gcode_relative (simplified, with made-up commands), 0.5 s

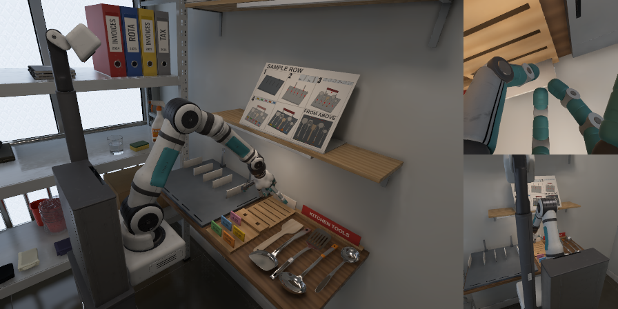R 683 -37 72, 53 2 -85, 81 26 52, 17, tips 0 -16 146, 112 -36 129, 10 13 146, -10 13 146, -112 -37 129. Base. Camera -200 -707 748, 62 67 -41, 75 -66 6

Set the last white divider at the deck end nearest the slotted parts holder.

G91 G1 X61.6 Y-32.1 Z-1.9 A4.6 B-6.5 C-14.9 S16.9
